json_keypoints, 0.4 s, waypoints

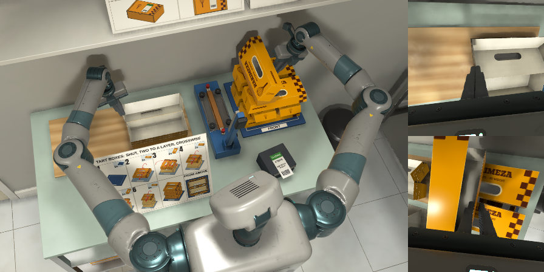R 735 -373 251, 13 28 -95, 7 -96 -28, 14. L 773 256 129, -1 -18 -98, 12 -98 18, 0. Base. Camera -165 203 1578, 45 -15 -88, -26 -97 3
{"right": {"points": [719.2, -407.2, 365.1, 733.5, -357.0, 255.8, 735.9, -389.4, 246.4]}, "left": {"points": [774.6, 278.0, 246.7, 774.7, 246.5, 130.5, 772.2, 266.0, 127.0]}, "base": [0.0, 0.0, 0.000]}

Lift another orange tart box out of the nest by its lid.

{"right": {"points": [707.0, -453.3, 396.1, 740.7, -377.0, 308.2, 747.6, -406.1, 292.1]}, "left": {"points": [775.1, 280.1, 250.5, 774.7, 246.0, 135.0, 772.2, 265.4, 131.0]}, "base": [0.0, 0.1, 0.000]}
